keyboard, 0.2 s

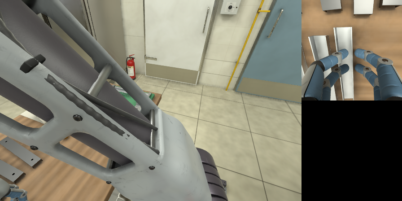R -403 495 109, 0 100 0, 34 0 94, 12, tips 19 -14 146, 18 14 146, -18 14 147, -18 -14 146. Base. Camera 535, 0 62 79, 100 0 0

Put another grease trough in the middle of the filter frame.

> f12 x7 thumb 0 4 0 index 0 -4 0 middle 0 -4 0 ring 0 4 0
